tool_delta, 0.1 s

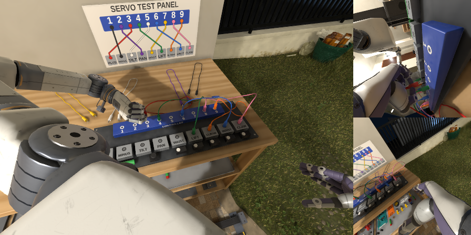R 351 421 119, -76 53 37, 51 15 85, 96, tips 15 -12 123, 21 106 124, 4 106 125, -13 107 122, -28 104 102. L -115 446 390, 88 42 21, -25 4 97, 2, tips 17 -34 106, 19 -57 108, 7 -45 62, -10 -43 56, -22 -42 50. Base. Head 40 50. Camera 527, 0 77 64, 100 0 0

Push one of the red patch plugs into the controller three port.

R500500500t500500500 L510501505500501500499t501493497i501507497m500500500r500500500l501500500 B500500500 E499500
